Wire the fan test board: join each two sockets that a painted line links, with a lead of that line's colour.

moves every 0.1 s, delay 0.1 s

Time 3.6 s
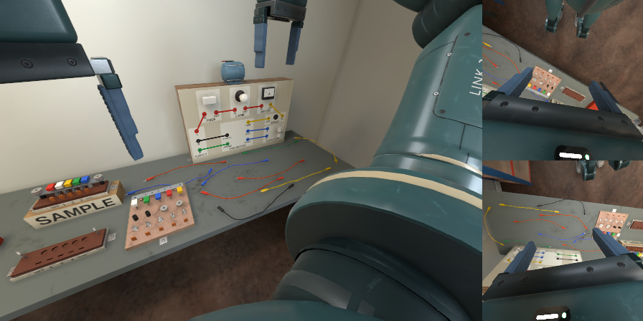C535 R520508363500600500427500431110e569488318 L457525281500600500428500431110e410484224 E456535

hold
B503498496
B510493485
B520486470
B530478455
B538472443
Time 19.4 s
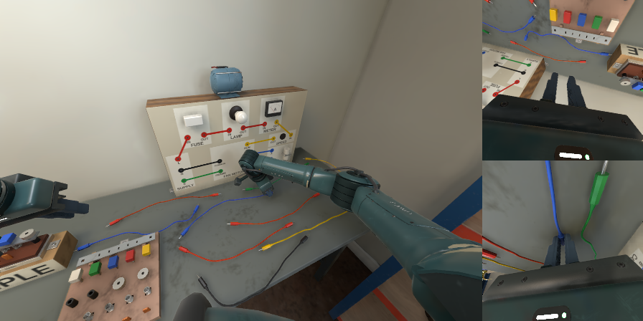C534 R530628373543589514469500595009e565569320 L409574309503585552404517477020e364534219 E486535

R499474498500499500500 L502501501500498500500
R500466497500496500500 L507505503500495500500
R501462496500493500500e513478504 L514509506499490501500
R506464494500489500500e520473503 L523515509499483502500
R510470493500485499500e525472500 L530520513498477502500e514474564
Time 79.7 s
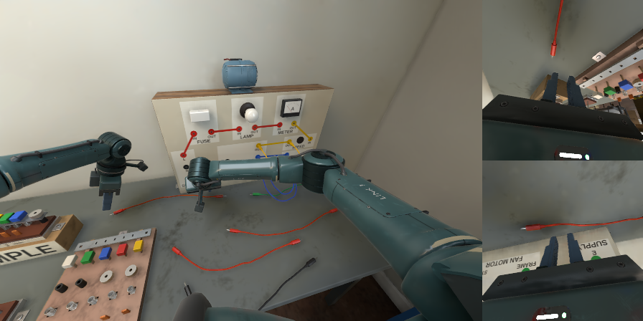C534 R465615365488585551403500476019e544558324 L389605338462589475554500416019e390539281 E486535

hold
R500501502
R500503505
R499508508
R499512510
R499514507
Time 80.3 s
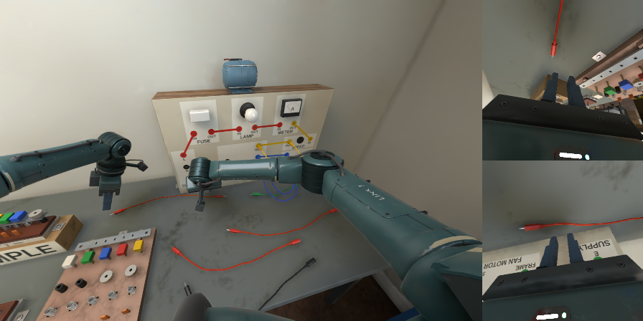C534 R464618369488585551403500476019e543559324 L389605338462589475554500416019e390539280 E486535

R500513503
R500509500
R501505499
R502502493
R504501487
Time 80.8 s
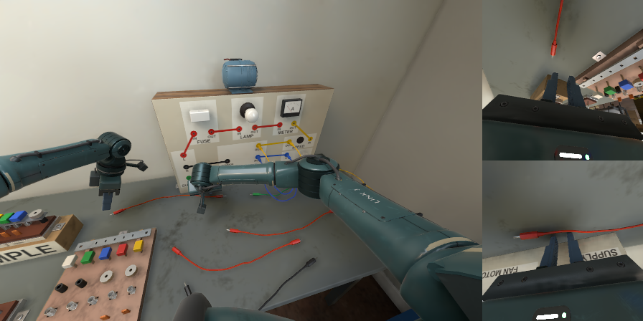C534 R464622369488585551403500476019e543561323 L389605338462589475554500416019e390539280 E486535

R506501477
R507500471
R508500470e513506499
R507499473e510505499
R505494482
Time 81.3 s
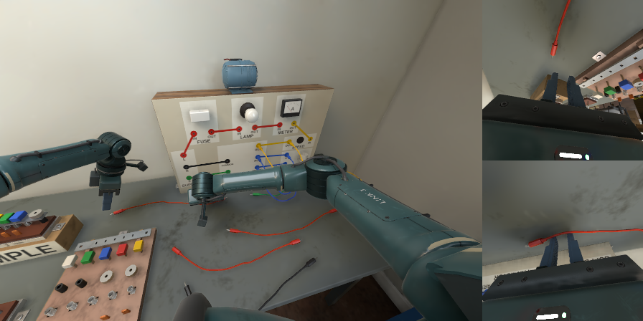C534 R468622356487585551403500476019e549563323 L389606338462589475554500416019e390539281 E486535

R502488491
R501479497
R500475500
R500480500
R500488500
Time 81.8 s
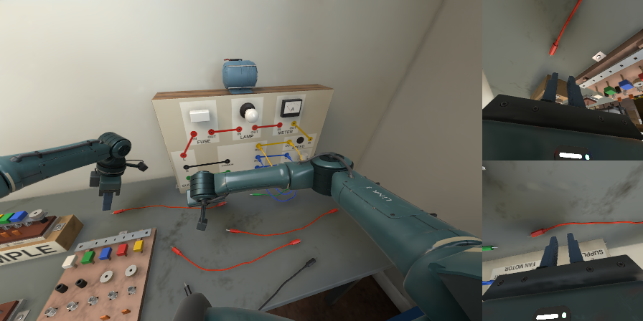C534 R469612352487585551403500476019e550558324 L389606338462589475554500416019e390540281 E486535

R500495500
hold
hold
R500500500500501500500
R501500500500503500500 L500500501
R502499501501508500500 L499501502500501500500
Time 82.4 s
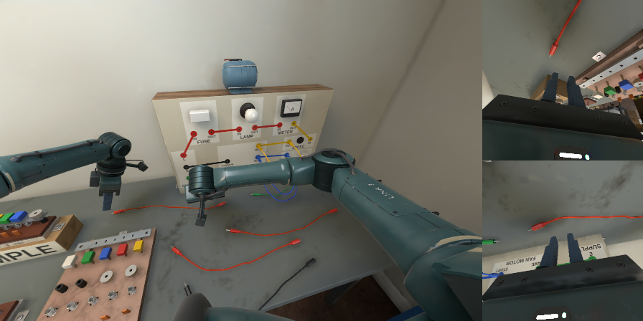C534 R469611352488585551403500478019e550557324 L389606338462589475554500416019e391540281 E486535

R504499501501513500500 L499501503500503500500
R506499501501520500500 L499502504500504500500
R507499501501525500500 L499503505500505500500
R508499501501528500500 L499503505500505500500
R509498501501530500500 L498503505501505500500
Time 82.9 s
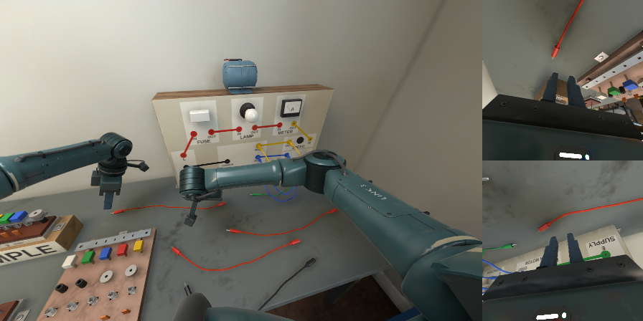C534 R472610353506584554401500511019e542558323 L388607340461589478549500413019e391540281 E486535

R509498502502530499500e477495497 L498503506501505500500
R509498502502530499500e477488498 L498503506500506500500
R509498501501530499500e477482498 L499503506500506500500
R509499501501530499500e477481496 L499504506500505500500
R509501501501530499500e476482495 L499506505500505500500
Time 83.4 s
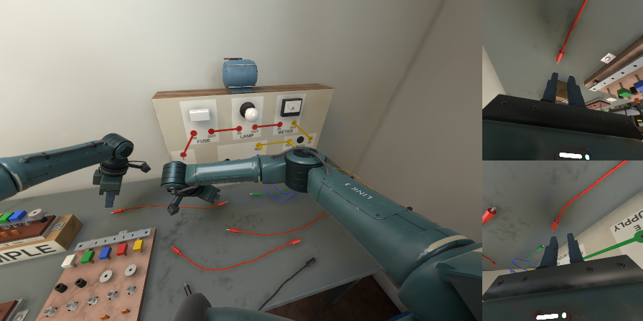C534 R477609353538582543425500566019e530552322 L387608343459589482539500408019e392541282 E486535

R508504502501528499500e478488494 L499509505500505500500
R507507502501523499500 L499511504500505501500
R505509501500518499500 L499512504
R503511500500511500500 L499512502500502500500
R501509500500506500500 L499510501
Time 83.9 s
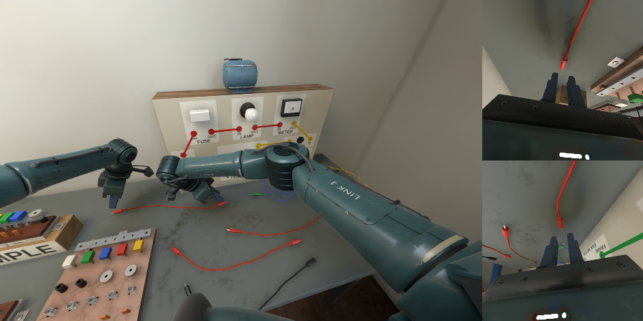C534 R480613354553581526456500590019e521552319 L387614345457589485532500405019e394544283 E486535

R501505500 L500505501
R501503500 L501503501
hold
hold
hold
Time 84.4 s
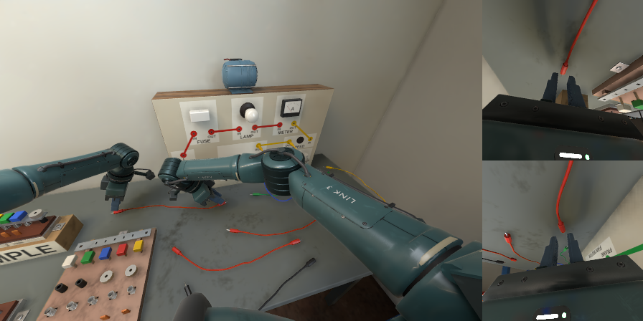C534 R480615354553581525458500591019e521553319 L387616346457589485532500405019e394545283 E486535

R500501501 L500501500
R500503501 L500503500500501500500
R501509501500501500500 L500509500
R502513502 L499514500500501500500e502502500
R501515502 L499516500e503506502
R500515500 L500514500e502507500
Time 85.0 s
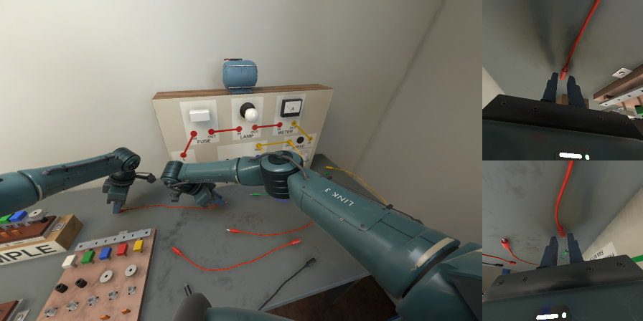C534 R481620355554581524459500591019e520555318 L387621346457589486531500405019e395547284 E486535

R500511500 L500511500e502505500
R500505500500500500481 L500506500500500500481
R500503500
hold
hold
